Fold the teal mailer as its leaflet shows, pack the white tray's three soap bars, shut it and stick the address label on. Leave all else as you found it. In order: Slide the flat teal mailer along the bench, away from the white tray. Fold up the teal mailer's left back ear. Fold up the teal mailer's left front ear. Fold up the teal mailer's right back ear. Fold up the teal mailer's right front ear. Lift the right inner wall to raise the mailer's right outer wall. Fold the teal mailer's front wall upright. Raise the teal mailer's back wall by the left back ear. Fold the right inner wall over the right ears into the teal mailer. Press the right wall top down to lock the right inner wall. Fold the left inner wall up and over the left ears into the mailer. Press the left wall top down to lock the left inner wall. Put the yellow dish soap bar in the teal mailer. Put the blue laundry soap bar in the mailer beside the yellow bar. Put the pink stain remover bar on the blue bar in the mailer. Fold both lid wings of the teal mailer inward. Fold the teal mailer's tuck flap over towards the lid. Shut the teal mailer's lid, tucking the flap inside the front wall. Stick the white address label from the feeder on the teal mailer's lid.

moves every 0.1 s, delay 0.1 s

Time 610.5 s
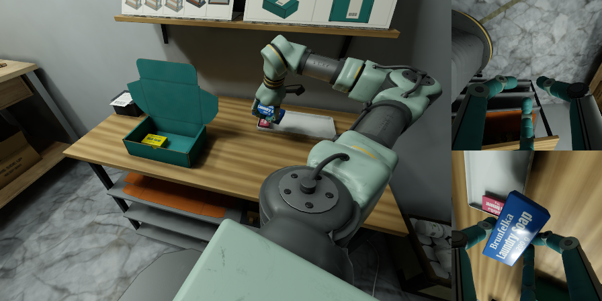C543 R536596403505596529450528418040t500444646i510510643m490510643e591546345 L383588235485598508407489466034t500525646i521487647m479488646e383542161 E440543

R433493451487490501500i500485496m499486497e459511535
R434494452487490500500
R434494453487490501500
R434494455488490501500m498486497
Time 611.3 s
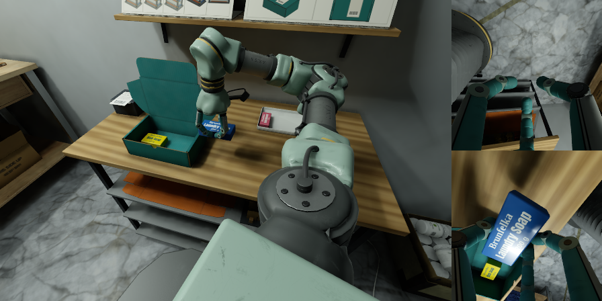C543 R493592375500600503469503405041t500443646i510509643m489509644e558553368 L383587235485598509407489466034t500525646i521487647m479488646e384542162 E440543

R424501526e423500514
R428501527e427494508
R449499521
R473498511
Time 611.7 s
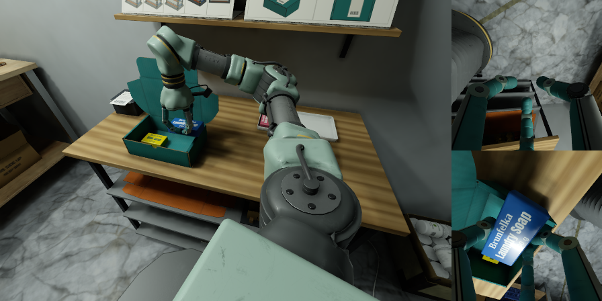C543 R464593381501600499472499404041t500443646i510509643m489509644e531554373 L383587235485599508407489466034t500525646i521487647m479488646e384542161 E440543

hold
hold
R502498499501500501500
hold
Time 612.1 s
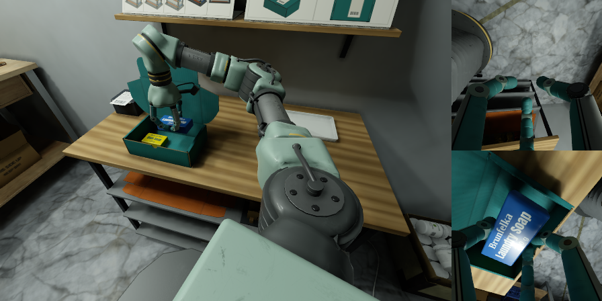C543 R457593384500600500471500404041t500443646i510509643m489509644e525553374 L383587235485598509407489466034t500525646i521487647m479488646e384542161 E440543

hold
R501510498
R502523497
R503534497
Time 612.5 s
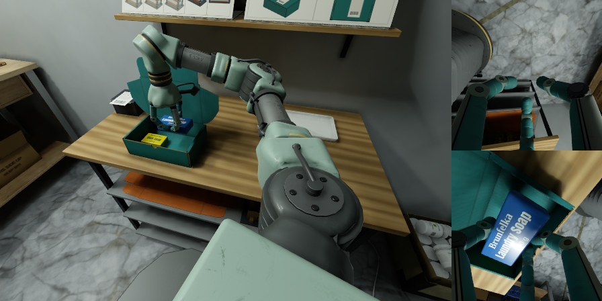C543 R457593384500600500472500404041t500443646i510509643m489509644e525554374 L383587235485598509407489466034t500525646i521487647m479488646e384542161 E440543

R502537499
R501538499
R500537499
R501529498
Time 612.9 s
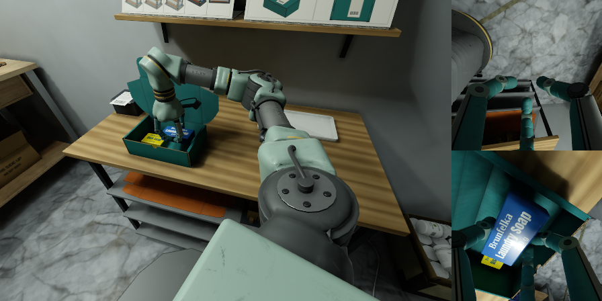C543 R458607384500600500472500404041t500443646i510509643m489509644e527560373 L383587235485598509407489466034t500525646i521487647m479488646e384542161 E440543

R501519499
R501511499
R501509499
hold
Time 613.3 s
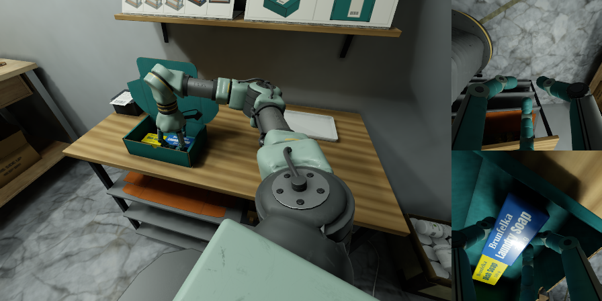C543 R458616384500600500472500404041t500443646i510509643m489509644e527565373 L383587235485599509407489466034t500525646i521487647m479488646e384542161 E440543

R500502499
hold
hold
hold
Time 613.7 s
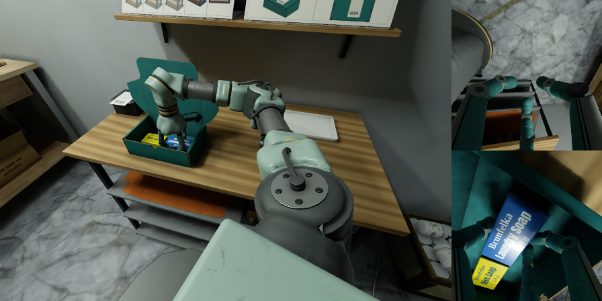C543 R458617384500600500471500404041t500443646i510509643m489509644e527566373 L383587235485598509407489466034t500525646i521487647m479488646e384542161 E440543

Rt500497500i504502499m496502499
Rt500487498
Rt500485497i504502499m496502499
Rt500487498i504502499m496502499
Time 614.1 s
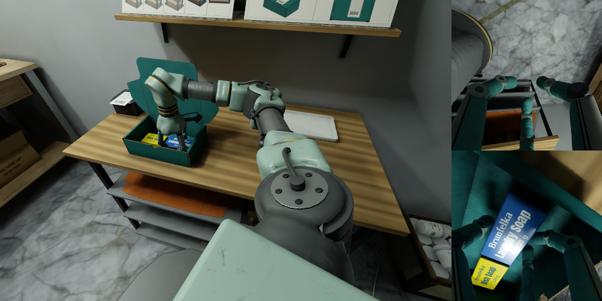C543 R458617384500600500472500404050t500435645i513510642m486510643e527566373 L383587235485598509407489466034t500525646i521487647m479488646e384542161 E440543

R501499498t500498501i506502500m495502500
Rt500505502i509503502m491504502
Rt500508502i510504503m490504503
Ri510504503m490505503
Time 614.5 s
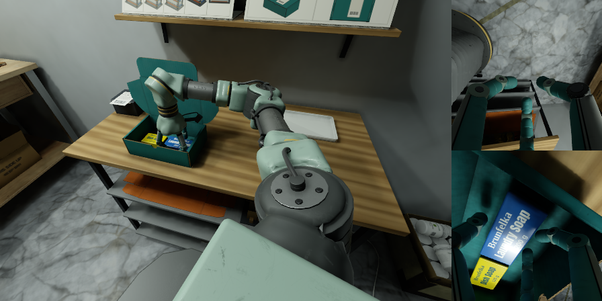C543 R458617384500600500472500404061t500429645i518512642m481513643e527566373 L383587235485598509407489466034t500525646i521487647m479488646e384542161 E440543

Rt500503501i510505503m490505503
Ri510505502m492504502
Rt500501500
Rt500501500
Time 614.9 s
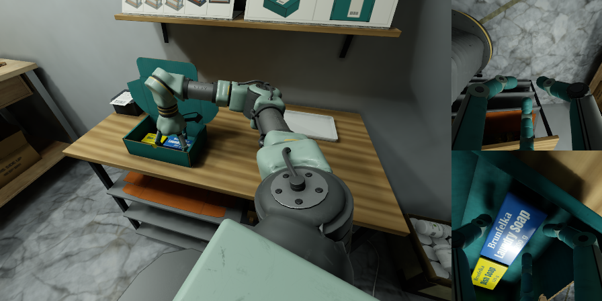C543 R458617384500600500472500404075t500435647i531518646m469518646e527566373 L383587235485598509407489466034t500525646i521487647m479488646e384542161 E440543

hold
R501494499
R501471499
R503446498
R516433491
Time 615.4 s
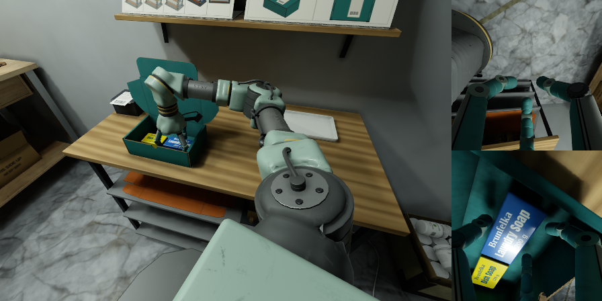C543 R458617384500600500472500404079t500436647i534520646m467519647e527565373 L383587235485598509407489466034t500525646i521487647m479488646e384542161 E440543

R534438482
R554459472
R567478468500499500500
R575492470500496499500
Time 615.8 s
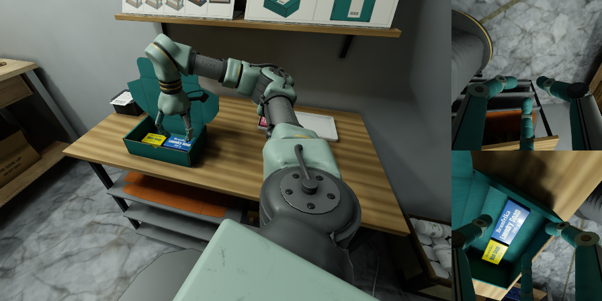C543 R467595379499600501472501404079t500436647i534520646m467519647e535555373 L383587235485599509407489466034t500525646i521487647m479488646e384542161 E440543

R578498479501491497500
R574501502502481494500
R569503525504472492500
R563505545505464490500
